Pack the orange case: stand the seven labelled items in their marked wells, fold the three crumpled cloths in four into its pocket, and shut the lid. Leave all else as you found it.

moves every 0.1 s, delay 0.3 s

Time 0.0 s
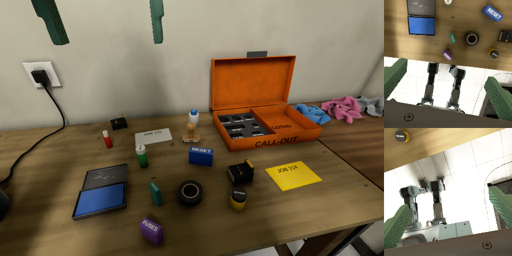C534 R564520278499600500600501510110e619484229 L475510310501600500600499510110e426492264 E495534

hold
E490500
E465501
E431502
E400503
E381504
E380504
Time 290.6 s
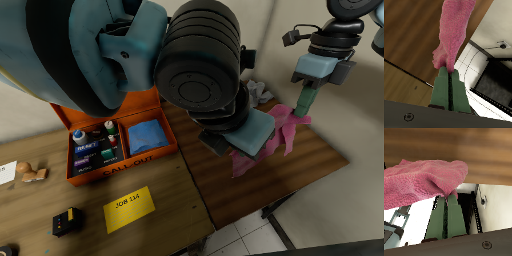C549 R562570319501598481578511562003e622531282 L525570295539590518568484428002e427514287 E494549

R492522514505489501500 L490521514500498504500
R492522513505489502500 L490522514500498504500
R493523512504488502500 L491522512501498503500
R495525510504488502500 L493523510501498503500e503506502
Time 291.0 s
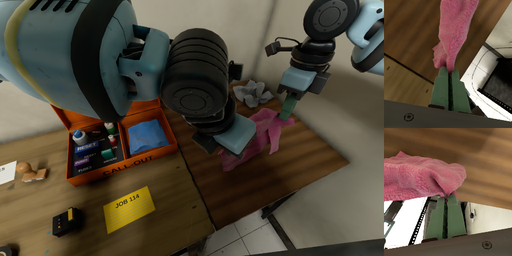C549 R558579325501599488566508574003e620535285 L521579302533592519571489430002e426518288 E494549

R497526506504488502500e501509500 L496525506500498504500
R500527502504488502500e504508497 L498526503500498504500
R502525498504488502500 L501526499501498503500
R504526494503489502500 L503526495501498503500
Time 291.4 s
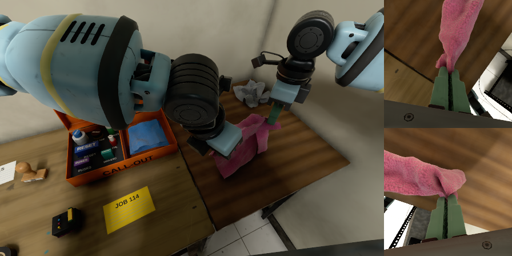C549 R555588330499600494552505585002e618539287 L517588306528594521573493432002e426521289 E494549

R506524493503490502500 L505525492500498503500
R507524492502490502500 L505524491500498502500
R507524490502491501500 L506523491500498501500
R507523489501492501500 L506523490500498502500
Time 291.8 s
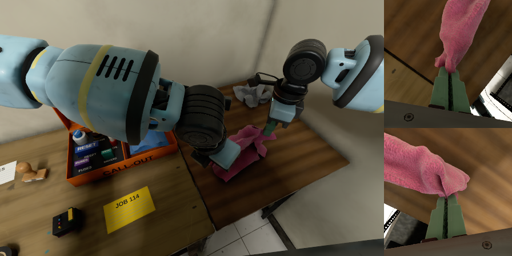C549 R556600329497600499537502593002e621543285 L518600306523595522575497434002e431526291 E494549

R508522489501493501500 L507521489499498502500
R508522488501493501500 L507520489499498501500
R509521487501493501500 L507519489500498501500
R509520487501493501500e510503488 L508518488500498501500e517508501
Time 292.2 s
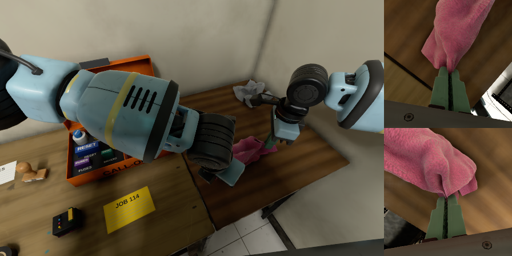C549 R559610325495600500524501597002e625548281 L520610302519596522577499437002e437531293 E494549

R508518488500494501500 L507516488499498501500
R507515489500495501500 L506514489499499501500
R505512491 L504510492499499501500
R504508495500498500500 L503507495
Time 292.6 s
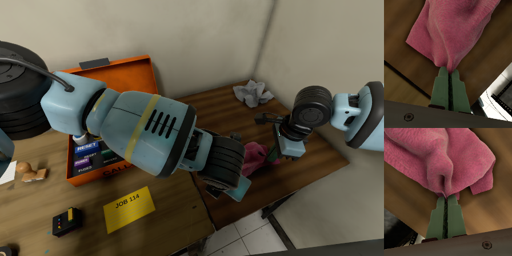C549 R563619319493600501514499599002e630551276 L524618297517596522579500439002e443536293 E494549

R502504497
hold
hold
hold
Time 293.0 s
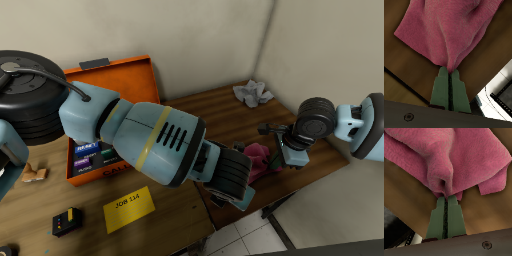C549 R565624316492600501509500600002e632552273 L525622294516596521580500440002e447539293 E494549

hold
R500502501
R500503501
R500504500
R500504500
R501504500
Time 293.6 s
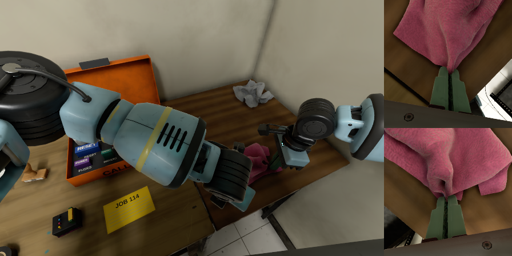C549 R565624316492600501509500600002e632553272 L525622294516596521580500440002e447539293 E494549

R500500500
hold
R501500500
hold
